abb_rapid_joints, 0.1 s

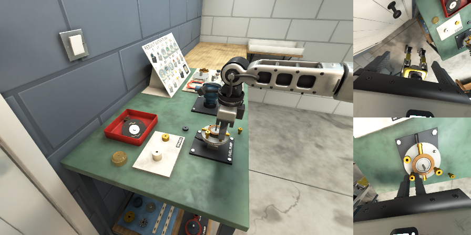R joints 97 68 -101 104 -89 85 -10, 422 -342 102, 0 0 -100, 72 -70 0, 15. L joints 157 22 -124 77 -33 104 -136, 380 136 457, 0 0 -100, 0 -100 0, 110. Torso joints 431. Base. Head -25 36. Camera 119 -37 460, 73 -34 -59, -42 -91 0
T_ROB_R: MoveAbsJ [97.0,68.4,-101.2,104.2,-88.7,84.9,-10.3], vmax, fine, tool0;
T_ROB_R: g_MoveTo 14.6;
T_ROB_L: MoveAbsJ [156.5,21.8,-124.2,77.2,-32.5,104.1,-136.5], vmax, fine, tool0;
T_ROB_L: g_MoveTo 110.0;
Set_torso [431.0];
Set_base [0.0,0.0,0.0];
Set_head [-25.0,36.0];

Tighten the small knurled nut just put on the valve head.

T_ROB_R: MoveAbsJ [96.0,68.4,-100.0,103.9,-88.9,85.2,18.0], vmax, fine, tool0;
T_ROB_R: g_MoveTo 0.1;
Set_base [-0.1,0.0,0.0];
